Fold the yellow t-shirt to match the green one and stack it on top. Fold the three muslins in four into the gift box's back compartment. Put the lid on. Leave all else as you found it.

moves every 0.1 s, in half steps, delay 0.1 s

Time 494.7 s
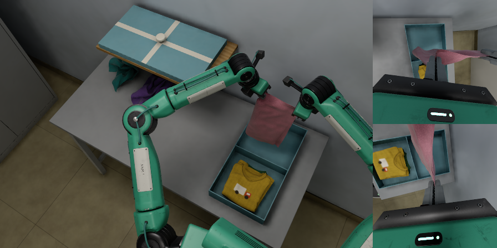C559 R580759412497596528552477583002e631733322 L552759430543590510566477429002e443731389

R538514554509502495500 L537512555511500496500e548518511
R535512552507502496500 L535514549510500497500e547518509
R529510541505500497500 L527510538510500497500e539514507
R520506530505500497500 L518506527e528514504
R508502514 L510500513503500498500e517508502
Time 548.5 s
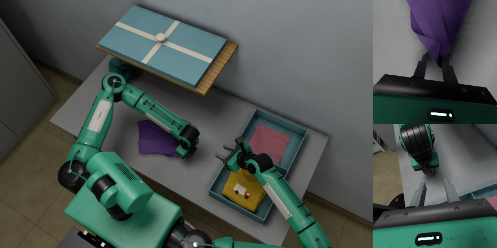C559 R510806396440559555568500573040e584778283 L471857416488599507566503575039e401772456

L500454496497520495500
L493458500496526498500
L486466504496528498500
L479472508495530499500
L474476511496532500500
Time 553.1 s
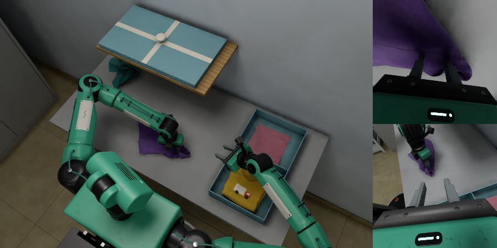C559 R510806396440559555568500573040e584778283 L455860425500600500599500483043e373776459

L497506499
L497504499
L497504499
L499504498
L499504498500500500492
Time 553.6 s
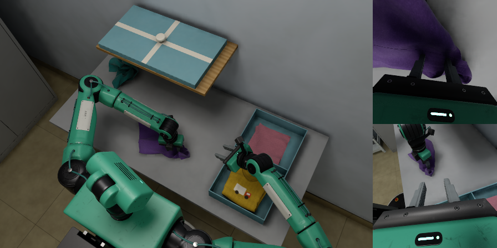C559 R510806396440559555568500573040e584778283 L455862425500600500598500483043e374777459

L497504499
hold
hold
hold
hold
hold
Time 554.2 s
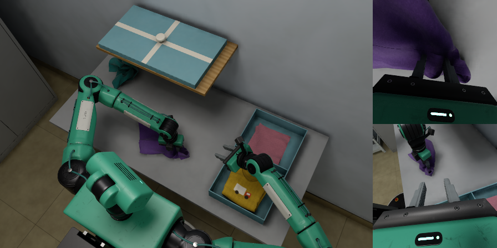C559 R510806396440559555568500573040e584778283 L455862425500600500598500483035e373777459

hold
L497504499500500500492
hold
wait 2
L497504499499500503492
hold
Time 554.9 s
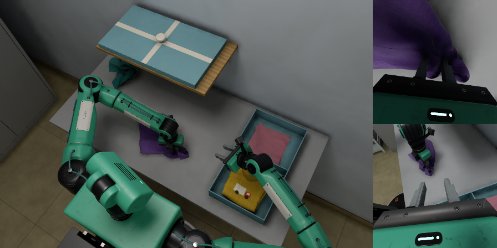C559 R510806396440559555568500573040e584778283 L455862425500600500598500483028e373777459

L495504499500500500500
hold
L496504500500500500492
L497504499
hold
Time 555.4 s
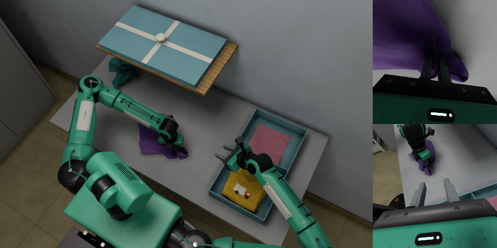C559 R510806396440559555568500573040e584778283 L455862425500600500598500482013e373777459

hold
L497504499501500502493
L497504499501500502493
hold
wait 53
L497494499
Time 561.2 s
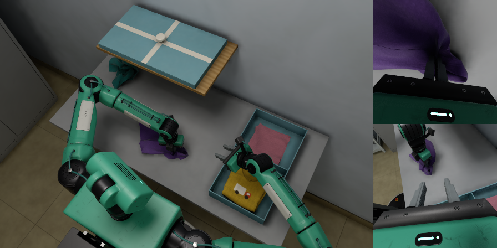C559 R510806396440559555568500573040e584778283 L455862425500600501598500482004e374777459

L497482499
L497468499
L497458499499502498500
L496452498499506498500
L495450499500510500500
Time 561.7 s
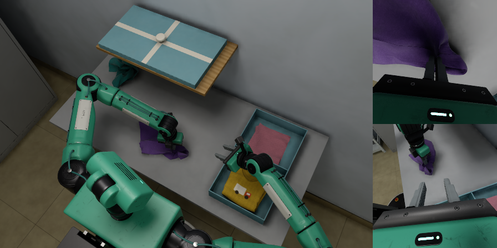C559 R510806396440559555568500573040e584778283 L455855425500600500598500481004e372774459

L490454499498512501500
L490456499498512501500
L491464501500508500500
L493474500500506500500
L495488499
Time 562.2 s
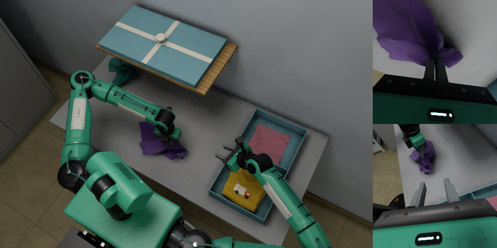C559 R510806396440559555568500573040e584778283 L453844425500600500596500472004e369768458

hold
L497498499
hold
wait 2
R496498500 L497490499500506500500
R491496501 L496478500497514499500
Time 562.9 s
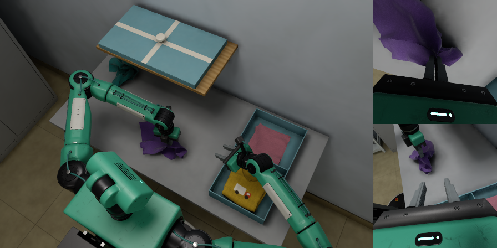C559 R509806396440559555568500573040e584778283 L453843425499600499596500471004e368768458

R488494503501498502500 L495464499497520499500
R484494505 L492456498498524501500e489474497
R481492504503498501500 L492446498497528502500e493470495
R480490505504498502500 L491440501496530500500e487472494
R481490507504498502500 L491436501496532500500
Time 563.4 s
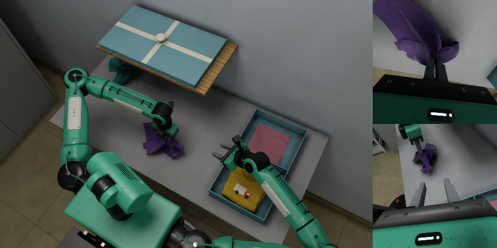C559 R506805397439557555567500574040e584779286 L451831425498600497587500451004e366762457

R481490507503496501500 L490436499496532500500
R480488505504496502500 L493434500497530495500
R480488505503496505500 L491430501499528491500
R478486506503496505500 L490426499500528488500e471476489
R478482506505498504500 L491422501500528488500e471476489
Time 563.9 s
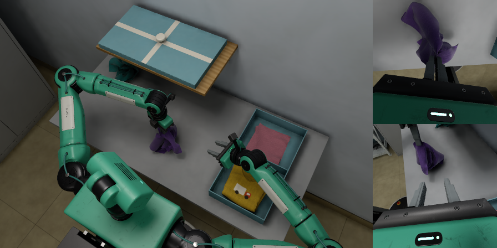C559 R501802399435554554564500577040e584779290 L449813425502600495569495428004e360756455

R478482506505498504500 L491420501498528489500e473480490
R478482506503496505503 L493420500498528489500e476482491
R479482508503496505500 L496422500498528489495e479484492
R479484508505496504500 L496420500500528488500e483484491
R480484505505496504500 L496422500500526488500e486486492
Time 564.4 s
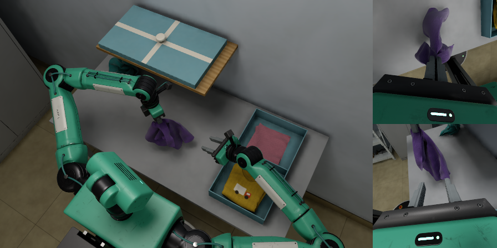C559 R496798402431549554562500579043e584779294 L448792426511599493547489412002e353750452

R480482505503496505500 L496420500498524489500e490482492
R480482505503496505500 L496422500499524491500
R480482505506496506500 L497422499500526488500
R480484505506496506500 L496426498498526489500
R481484504503496505500 L496430498499522491500e504484495
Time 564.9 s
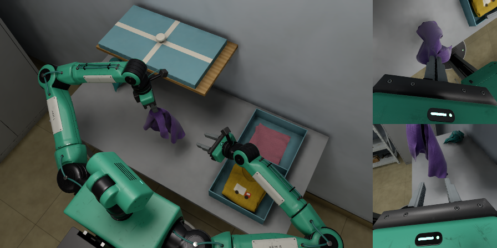C559 R491793403427543553559500581043e584780299 L447771426519598489523485404002e350746450

R486486504502498503500 L499444498500518493500e504484495
R489490502 L499458498501514495500
R494494501501500502500 L499478498
L499492498
R499498498
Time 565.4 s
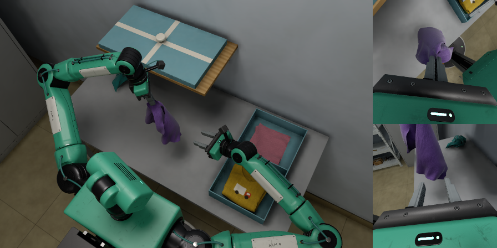C559 R488791405425541553558500582043e584780302 L447760426522597487511484402002e350743449

hold
hold
hold
hold
L498500497
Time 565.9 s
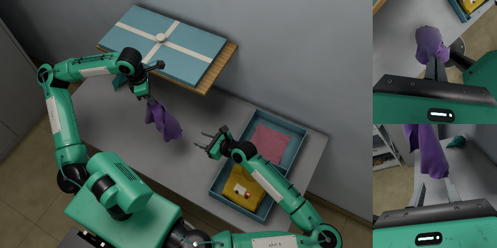C559 R488791404425541553558500582043e584781302 L447760426522597487511484402002e350743449

hold
hold
hold
hold
hold
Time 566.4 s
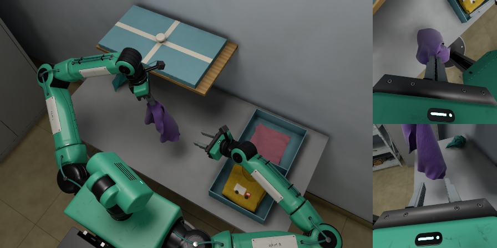C559 R488791404425541553558500582043e584781302 L447760426522597487511484402002e350743449

hold
hold
hold
hold
hold
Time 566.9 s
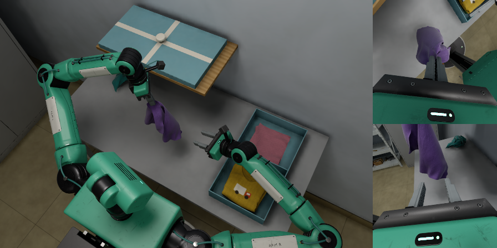C559 R488791404425541553558500582043e584781302 L447760426522597487511484402002e350743449

hold
hold
hold
hold
hold
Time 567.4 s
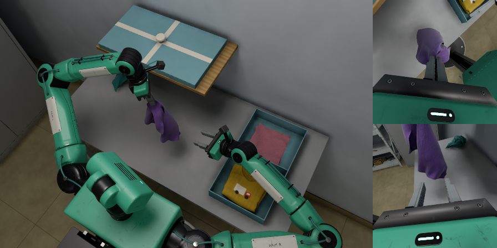C559 R488791404425541553558500582043e584781302 L447760426522597487511484402002e350743449

hold
hold
hold
hold
hold
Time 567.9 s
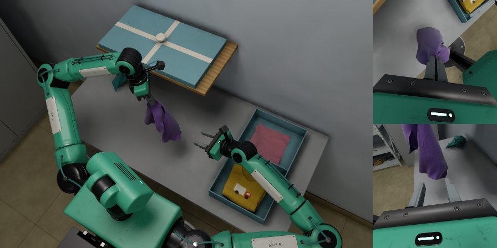C559 R488791404425541553558500582043e584781302 L447760426522597487511484402002e350743449

hold
hold
hold
hold
hold
hold
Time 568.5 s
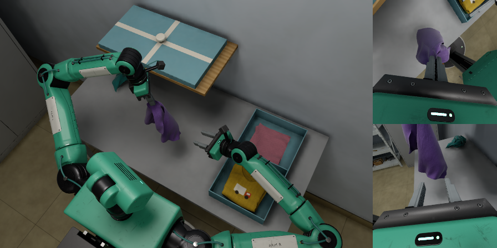C559 R488791404425541553558500582043e584781302 L447760426522597487511484402002e350743449

hold
hold
hold
R488492507503498501506
R474484515503496501516
R458478527502494503500e496490556
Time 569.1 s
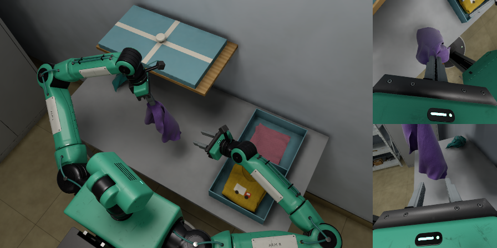C559 R487790405425540552557500582049e584781303 L447760426522597487511484402002e350743449

R448474535503494505512
R441476537505494504500
R437480539505494504505
R433490537502494503500
R433496537502496503500e475484577
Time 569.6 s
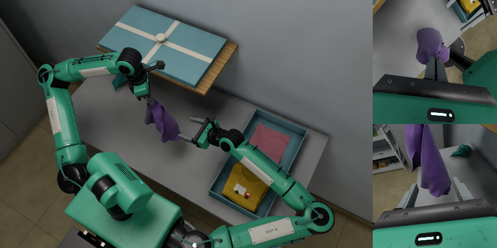C559 R474785414421536549552500585076e581778321 L447760426522597487511484402002e350743449

R437504535e472480572
R444508531
R453512523
R466510517
R483504507
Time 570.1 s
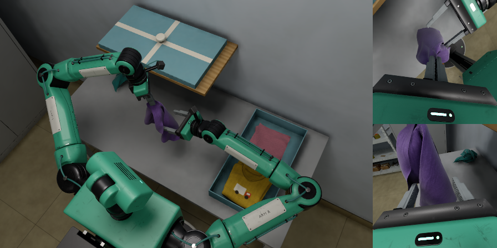C559 R458786424419534548551500586076e574774339 L447760426522597487511484402002e350743449

hold
R500498496
R500500496500500500479
hold
hold
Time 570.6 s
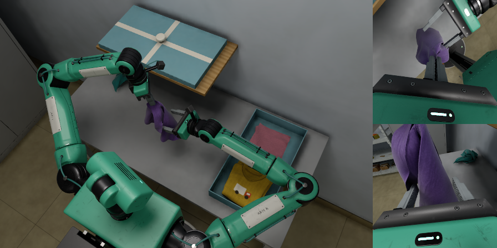C559 R456787425419534548551500586075e573773342 L447760426522597487511484402002e350743449

hold
hold
hold
hold
hold
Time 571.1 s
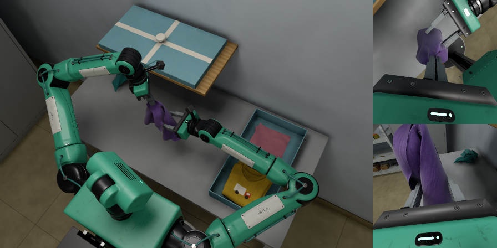C559 R456787425419534548551500586055e573773342 L447760426522597487511484402002e350743449

hold
hold
hold
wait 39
R499498498500500500490
R499498498500500500490
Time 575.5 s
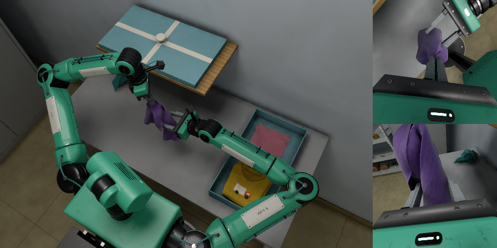C559 R456787425419534548551500586055e573773342 L447760426522597487511484402002e350743449

R498498497500500500490
R498498497500500500490
R499498498500500500490
R499498498500500500493
hold
